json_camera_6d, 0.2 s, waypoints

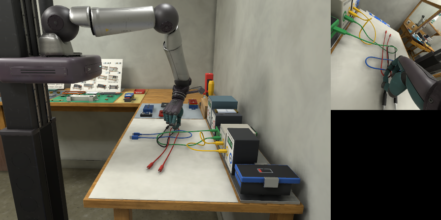R 47 87 1029, 1 98 19, -45 17 -88, 0, tips 18 39 107, 19 51 108, 7 44 64, -9 41 57, -21 40 52. Base. Camera 377, 0 -96 -27
{"arm": {"position": [0.047, 0.087, 1.029], "rotation": [0.894, 0.078, -0.441, -0.448, 0.171, -0.877], "gripper": 0.000, "thumb": [0.018, 0.039, 0.107], "index": [0.019, 0.051, 0.108], "middle": [0.007, 0.044, 0.064], "ring": [-0.009, 0.041, 0.057], "little": [-0.021, 0.040, 0.052]}, "base": [0.000, 0.000, 0.000]}

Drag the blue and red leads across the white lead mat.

{"arm": {"position": [0.056, 0.067, 1.063], "rotation": [0.909, 0.073, -0.411, -0.417, 0.210, -0.884], "gripper": 0.000, "thumb": [0.020, 0.056, 0.095], "index": [0.023, 0.035, 0.096], "middle": [0.007, 0.045, 0.063], "ring": [-0.010, 0.042, 0.057], "little": [-0.021, 0.041, 0.052]}, "base": [0.000, 0.000, 0.000]}
